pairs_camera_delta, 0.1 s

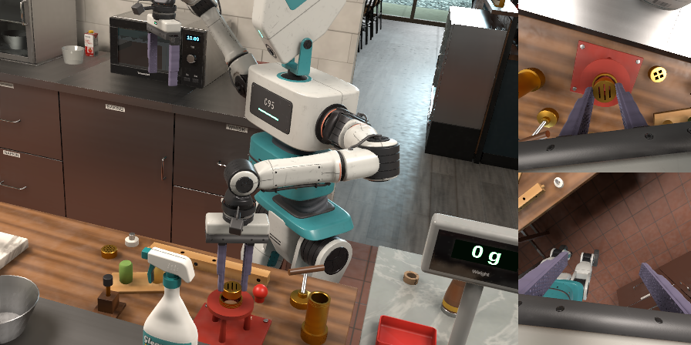R -284 -287 1694, -9 90 42, -55 -40 74, 128. L -58 244 1256, -9 90 42, -99 -3 -14, 39. Camera 885, 9 -90 -42

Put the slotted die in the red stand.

R: position x=+0 y=+0 z=+0 rotation rx=+0.0 ry=+0.1 rz=+0.0 | L: position x=-1 y=+1 z=+0 rotation rx=+0.0 ry=-0.1 rz=+0.1 grip=-39
